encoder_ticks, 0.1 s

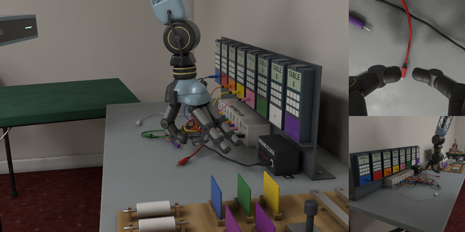R joints 16 55 1 103 -5 19 22, 695 -170 51, 5 -2 -100, 84 -54 5, 16, tips 0 -21 157, 30 122 160, 0 19 160, -30 123 159. Torso joints 628. Base. Camera 705 -1193 411, -5 96 -27, 100 4 -3
2229,2673,2064,3225,1993,2259,2296,16,0,-21,157,30,122,160,0,19,160,-30,123,159,628,0,0,2048

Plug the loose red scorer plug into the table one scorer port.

2234,2696,2062,3220,1991,2244,2290,16,0,-21,157,30,126,155,0,18,161,-30,125,157,628,0,0,2048
